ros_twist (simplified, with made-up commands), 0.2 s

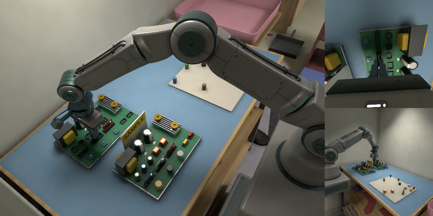R 671 217 58, 1 0 -100, 100 -6 1, 3. Base. Camera 164 503 774, 39 -52 -76, -84 -54 -6

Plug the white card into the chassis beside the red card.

twist: {linear: {x: 0.000, y: -0.001, z: -0.028}, angular: {x: -0.01, y: 0.02, z: -0.02}}
gripper: {position: 0.000}
cmd_vel: {linear: {x: 0.000, y: 0.000}, angular: {z: 0.00}}
